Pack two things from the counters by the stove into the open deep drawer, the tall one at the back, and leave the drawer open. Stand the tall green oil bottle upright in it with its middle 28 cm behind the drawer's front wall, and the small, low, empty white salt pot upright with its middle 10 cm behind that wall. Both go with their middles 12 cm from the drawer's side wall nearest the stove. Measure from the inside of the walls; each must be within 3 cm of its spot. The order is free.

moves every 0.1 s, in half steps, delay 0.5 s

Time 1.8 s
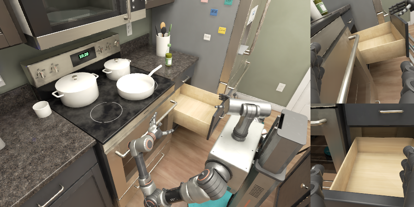C538 R630726541413518546546496589126t500425645i523574647m500574647r477574647e702764451 L511704455546516587577542452126t500576645i523426647m500426647r477426647e500764361

hold
R500498500 L500498500
R500492500e500492500 L500492500e500492500
R500484500e500484500 L500484500e500484500
R500478500e498478500 L500478500e502478500
R500472500e498472500 L500472500e502472500
R500466500e500464498 L500464500e500464498
R500458500e502458500 L500458500e498458500
R500452500e503456505 L500452500e496454501
R500448500e505454507 L500450500e493452503
R500452500e503456505 L500452500e495456503
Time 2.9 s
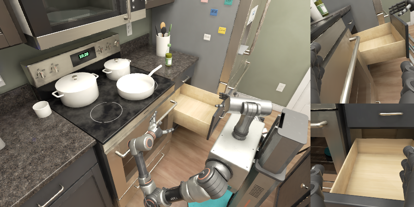C538 R630723541413518546546496589126t500425645i523574647m500574647r477574647e702761451 L511702455546516587577542452126t500576645i523426647m500426647r477426647e500761361

R500460500e500460500 L500458500e500460502
R500462500e498462498 L500462500e502462500
R500460500e500460500 L500462500e500460498
R500462500e498460498 L500462500e502462498
R500462500e498460498 L500460500e502460500
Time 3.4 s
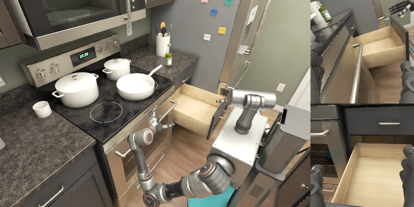C538 R630710541413518546546496589126t500425645i523574647m500574647r477574647e703750452 L511689455546516587577542452126t500576645i523426647m500426647r477426647e499749362

R500458500e500460500 L500458500e500458500
R500458500e500460500 L500460500e500460500
R500462500e498460500 L500462500e502462498
R500460500e500460500 L500460500e500460500
R500458500e500460500 L500460500e498460500
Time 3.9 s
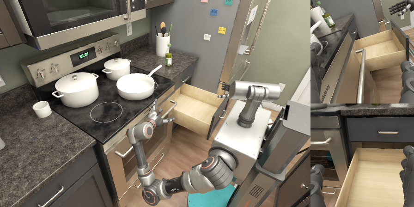C538 R630700541413518546546496589126t500425645i523574647m500574647r477574647e703739452 L511678455546516587577542452126t500576645i523426647m500426647r477426647e499738362

R500460500e500460500 L500460500e500460500
R500462500e498460498 L500462500e502460500
R500460500e500458500 L500458500e500458500
R500460500e500460500 L500458500e500458500
R500462500e498460500 L500462500e500460498
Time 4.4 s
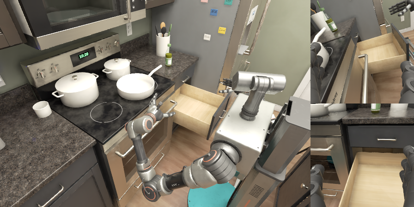C538 R630688541413518546546496589126t500425645i523574647m500574647r477574647e703727452 L511666455546516587577542452126t500576645i523426647m500426647r477426647e499727362

R500460500e500460500 L500460500e500460500
R500460500e500460500 L500460500e500460500
R500458500e500460500 L500460500e500460500
R500460500e498460500 L500462500e502462500
R500460500e498460500 L500460500e502460500
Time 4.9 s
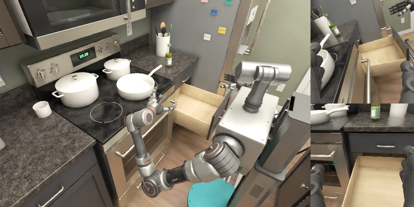C538 R630676541413518546546496589126t500425645i523574647m500574647r477574647e703716452 L511655455546516587577542452126t500576645i523426647m500426647r477426647e499715362

R500458500e500458500 L500458500e500458500
R500458500e500458500 L500458500e500458500
R500460500e500458500 L500458500e500458500
R500460500e500460500 L500460500e500458500
R500458500e500460500 L500458500e500458500
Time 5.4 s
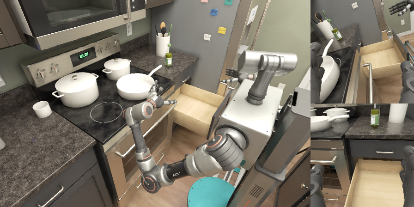C538 R630666541413518546546496589126t500425645i523574647m500574647r477574647e703705452 L511645455546516587577542452126t500576645i523426647m500426647r477426647e499704362

R500458500e500460500 L500460500e500460500
R500460500e500460500 L500460500e500460500
R500462500e498460498 L500462500e500462500
R500466500e497462495 L500466500e504464499
R500472500e493466493 L500472500e507468495
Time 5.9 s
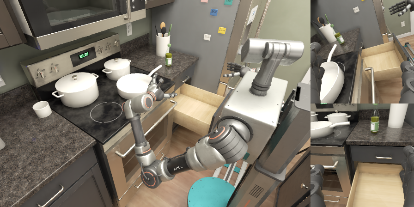C538 R630654541413518546546496589126t500425645i523574647m500574647r477574647e702694452 L511632455546516587577542452126t500576645i523426647m500426647r477426647e499693362

R500480500e495474495 L500478500e505476497
R500488500e498486498 L500486500e502486498
R500494500
hold
hold
